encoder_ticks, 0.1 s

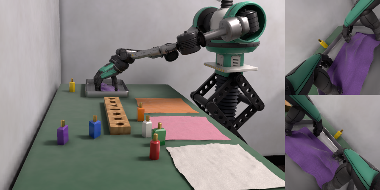R joints 46 19 -26 60 38 -56 -10, 659 -194 19, 2 3 -100, 94 34 3, 89, tips 15 -8 123, 21 97 125, 4 94 125, -12 95 122, -27 93 108. L joints 74 4 -91 44 56 -39 34, 660 -29 20, 3 -2 -100, -94 34 -4, 77, tips 16 4 124, 21 -89 125, 4 -89 125, -12 -89 122, -28 -90 108. Torso joints 289. Base. Camera 767 1431 370, -20 -95 -24, -98 19 5
2567,2261,1750,2732,2482,1413,1936,89,15,-8,123,21,97,125,4,94,125,-12,95,122,-27,93,108,2893,2096,1015,2551,2684,1610,2440,77,16,4,124,21,-89,125,4,-89,125,-12,-89,122,-28,-90,108,289,0,0,2048

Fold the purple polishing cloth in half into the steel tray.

2562,2265,1751,2741,2482,1411,1938,76,15,3,125,21,91,126,4,92,125,-12,90,122,-27,91,108,2901,2104,992,2565,2692,1615,2457,50,16,-21,124,21,-79,125,4,-83,125,-12,-84,122,-28,-85,109,289,0,0,2048
